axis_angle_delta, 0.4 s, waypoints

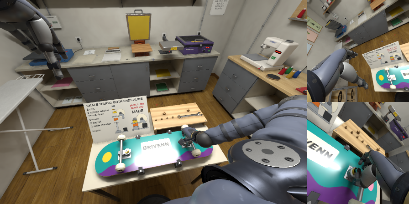R 332 -376 957, 0 0 -100, 96 -29 0, 16, tips 15 24 107, 17 68 108, 6 43 74, -10 40 66, -21 39 60. L 467 46 1505, 0 0 -100, -100 0 0, 96, tips 15 12 123, 21 -106 124, 4 -106 125, -13 -107 122, -28 -104 102. Base. Camera 122 -40 1629, 64 -33 -70, -46 -89 0

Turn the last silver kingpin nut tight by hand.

right position: -2.1 -0.7 0.0; rotation: -0.59 -0.78 -0.19 0.2; gripper: 1.5; thumb: 0.3 0.1 0.0; index: 0.0 0.0 0.0; middle: 0.0 0.0 0.0; ring: 0.0 0.0 -0.1; little: 0.0 0.0 0.0
left position: 0.1 0.2 -0.1; rotation: -0.72 0.68 0.11 0.1
base: 0.0 0.0 0.1
